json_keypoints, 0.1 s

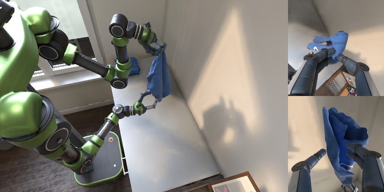R 544 40 1075, 88 45 14, -45 89 0, 52, tips 0 -35 146, 12 34 147, -12 34 147. L 577 103 1381, 58 0 -82, 71 -49 50, 0, tips 0 7 142, 12 -8 145, -12 -7 144. Base. Camera 342 -490 1925, 15 54 -83, 97 -25 1
{"right": {"points": [438.4, -13.7, 1057.5, 560.5, 8.1, 1074.7, 528.0, 72.1, 1074.4], "thumb": [0.0, -34.7, 145.7], "index": [11.5, 34.2, 146.5], "middle": [-11.5, 34.2, 146.5]}, "left": {"points": [508.2, 102.9, 1479.4, 584.5, 98.4, 1386.3, 570.2, 108.2, 1376.3], "thumb": [0.0, 6.6, 141.8], "index": [11.5, -8.1, 144.5], "middle": [-11.5, -6.7, 144.2]}, "base": [0.0, 0.0, 0.000]}

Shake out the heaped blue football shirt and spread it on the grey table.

{"right": {"points": [455.0, -6.4, 1060.9, 577.0, 15.8, 1077.7, 544.9, 79.0, 1077.4], "thumb": [0.0, -35.0, 145.8], "index": [11.5, 33.2, 146.5], "middle": [-11.5, 33.2, 146.5]}, "left": {"points": [508.2, 102.9, 1479.5, 584.5, 98.3, 1386.4, 570.3, 108.1, 1376.4], "thumb": [0.0, -6.3, 135.5], "index": [11.5, 4.5, 138.7], "middle": [-11.5, 4.4, 139.2]}, "base": [0.0, -0.1, 0.000]}
